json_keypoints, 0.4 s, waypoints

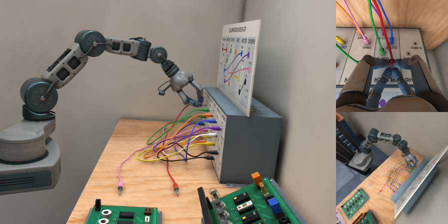R 757 128 181, 66 -26 -70, 72 48 50, 11, tips 0 -19 156, 19 0 156, 0 11 153, -11 0 153. Base. Camera 87 -1054 447, 40 89 -23, 92 -39 6
{"arm": {"points": [677.1, 158.7, 265.7, 745.5, 120.4, 173.5, 767.8, 135.2, 189.1], "thumb": [0.0, -19.2, 156.2], "index": [18.5, 0.0, 155.8], "middle": [0.0, 10.9, 152.5], "ring": [-11.0, 0.0, 152.7]}, "base": [0.0, 0.0, 0.000]}

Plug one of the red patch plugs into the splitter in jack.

{"arm": {"points": [684.8, 155.2, 262.4, 761.2, 118.6, 176.8, 775.1, 128.4, 187.4], "thumb": [0.0, -3.6, 147.8], "index": [-5.2, 0.0, 142.3], "middle": [0.0, -4.2, 142.9], "ring": [4.0, 0.0, 143.1]}, "base": [-0.1, 0.0, 0.001]}
